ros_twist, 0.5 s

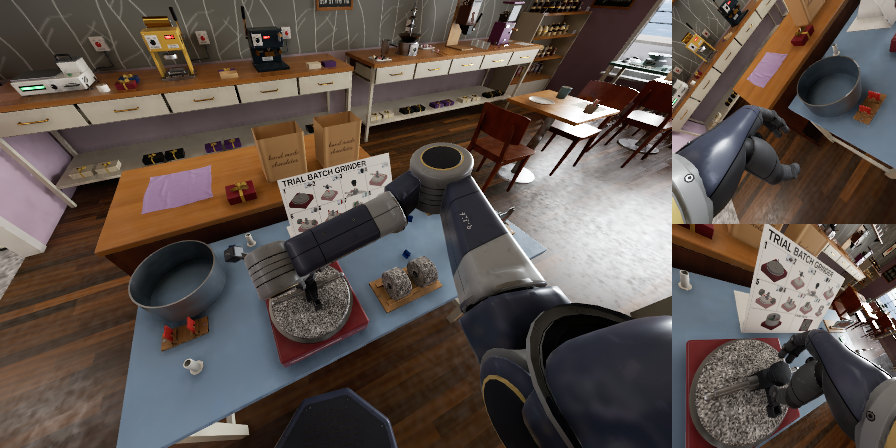R 407 -6 202, 0 -1 -100, 88 -47 1, 46, tips 15 16 124, 24 77 125, 6 77 126, -10 41 64, -22 40 58. L 372 601 285, -2 -1 -100, -97 25 2, 52, tips 15 -14 125, 24 -80 125, 6 -80 125, -10 -40 66, -22 -39 60. Base. Camera 111 -13 691, 67 -15 -73, -21 -98 0

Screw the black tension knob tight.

right_twist: {linear: {x: -0.002, y: -0.001, z: 0.000}, angular: {x: 0.01, y: 0.02, z: 1.95}}
right_gripper: {position: 0.047}
right_thumb: {thumb_x: 0.000, thumb_y: 0.000, thumb_z: 0.000}
right_index: {index_x: 0.000, index_y: 0.000, index_z: 0.000}
right_middle: {middle_x: 0.000, middle_y: 0.000, middle_z: 0.000}
right_ring: {ring_x: 0.000, ring_y: -0.002, ring_z: 0.003}
right_little: {little_x: 0.000, little_y: -0.002, little_z: 0.003}
left_twist: {linear: {x: 0.000, y: -0.001, z: 0.001}, angular: {x: 0.00, y: 0.00, z: 0.00}}
left_gripper: {position: 0.052}
left_thumb: {thumb_x: 0.000, thumb_y: 0.000, thumb_z: 0.000}
left_index: {index_x: 0.000, index_y: 0.000, index_z: 0.000}
left_middle: {middle_x: 0.000, middle_y: 0.000, middle_z: 0.000}
left_ring: {ring_x: 0.000, ring_y: 0.000, ring_z: 0.000}
left_little: {little_x: 0.000, little_y: 0.000, little_z: 0.000}
cmd_vel: {linear: {x: 0.000, y: 0.000}, angular: {z: 0.000}}
